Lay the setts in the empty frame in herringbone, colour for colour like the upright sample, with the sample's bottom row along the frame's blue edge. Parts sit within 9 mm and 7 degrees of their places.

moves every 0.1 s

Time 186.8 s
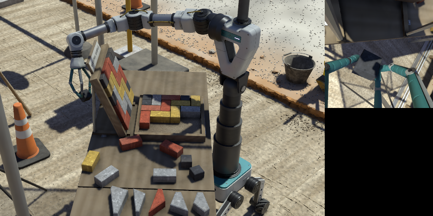C535 R399832754507592461439473426032t500442701i503500697m494500698e471757829

R499489534509491508500
R503489537511490508500
R507489542512488508500
R514490548515486507500
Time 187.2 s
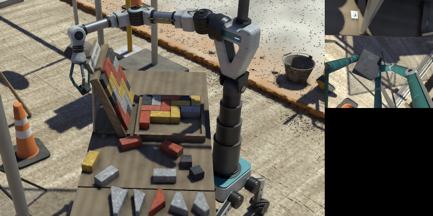C535 R398829766502596472450476417032t500442701i503500697m494500698e473754835

R521490551516484506500
R528492550516484505500
R534492546514484503500
R540494541512485501500
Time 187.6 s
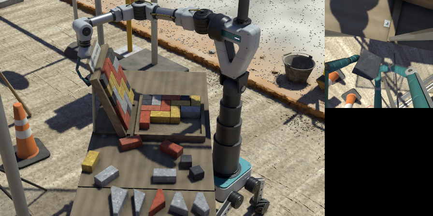C535 R404828782499599486465487407032t500442701i503500697m494500698e478750846

R545495537510485499500
R549496532508486497500
R551497527506488495500
R553498522504490493500
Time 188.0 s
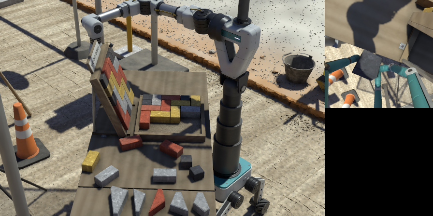C535 R420827795502600498482498402032t500442701i503500697m494500698e485747857

R555500517502491491500
R559502513499492489500
R562505509498493486500
R564508506497495484500e516497517
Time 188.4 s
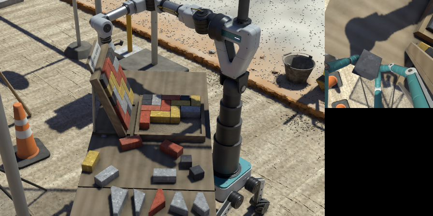C535 R439828801512599499492500400032t500442701i503500697m494500698e492744865

R563510503496496481500e512500513
R562513501495497479500
R561516499495498477500
R560519498496499474500
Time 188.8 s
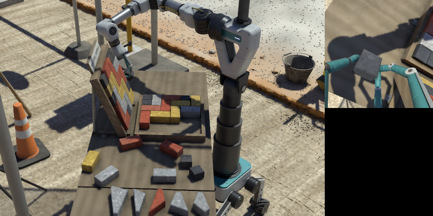C535 R460832801534594495495497400032t500442701i503500697m494500698e496744868

R559522497496499473500
R558525496496500471500
R556527496497501470500
R552527496498502472500
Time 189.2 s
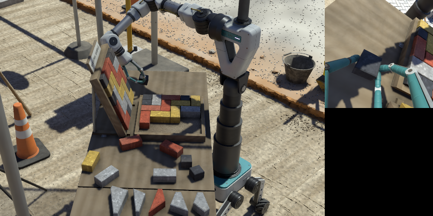C535 R481839800561578492494494400032t500442701i503500697m494500698e493746865

R544524496498502475500
R530516497499501484500
hold
hold
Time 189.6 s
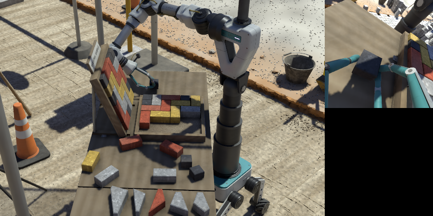C535 R493845799577563489491494401032t500442701i503500697m494500698e489750861

hold
R502498500500500500500
hold
R501502500
R501507500500500501500
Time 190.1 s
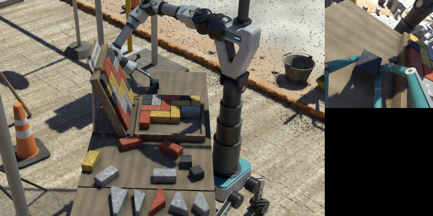C535 R493845799577562489491494401032t500442701i503500697m494500698e489750861

R501512500
R502513500499500501500
R502511501
R502508500
